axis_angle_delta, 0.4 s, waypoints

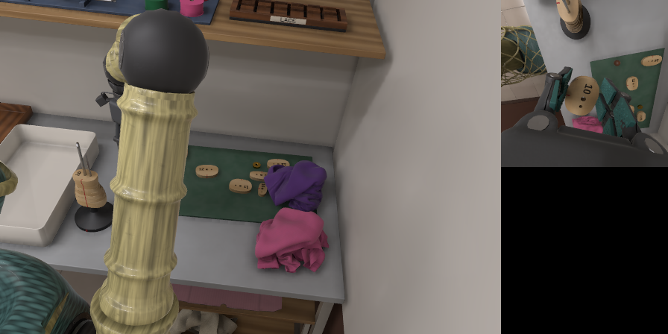R 638 -30 311, 0 -1 -100, 93 -37 1, 52. Base. Camera -204 -415 1058, 74 6 -67, 15 -99 8

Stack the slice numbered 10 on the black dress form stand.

position: -2.6 15.8 2.2; rotation: 0.03 0.02 1.00 19.7; gripper: 4.4
base: 0.0 0.0 0.0
